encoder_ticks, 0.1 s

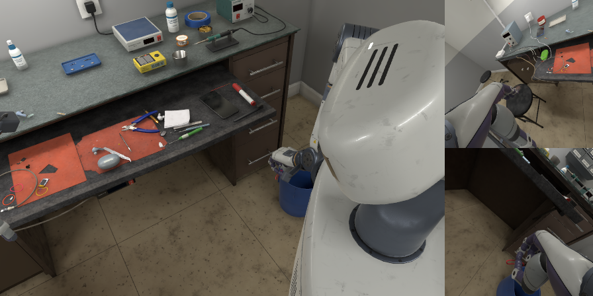R joints 12 95 -95 120 -34 -61 151, 216 -521 605, 12 -11 -99, 78 -60 16, 0, tips 18 36 106, 20 47 106, 6 44 64, -10 42 58, -21 41 52. L joints 94 23 -66 86 59 -97 55, 635 75 1048, 0 0 -100, -100 0 0, 96, tips 15 12 123, 21 -106 124, 4 -106 125, -13 -107 122, -28 -104 102. Torso joints 569. Base. Camera 161 234 1503, 22 -66 -72, -96 -27 -5
2180,3126,966,3410,1661,1357,3771,0,18,36,106,20,47,106,6,44,64,-10,42,58,-21,41,52,3122,2308,1298,3026,2724,947,2672,96,15,12,123,21,-106,124,4,-106,125,-13,-107,122,-28,-104,102,569,0,0,2048

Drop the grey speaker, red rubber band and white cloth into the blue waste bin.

2165,3089,951,3317,1689,1359,3859,0,18,39,104,21,44,105,6,44,65,-10,41,58,-21,41,52,3122,2308,1298,3026,2724,947,2672,96,15,12,123,21,-106,124,4,-106,125,-13,-107,122,-28,-104,102,569,0,0,2048
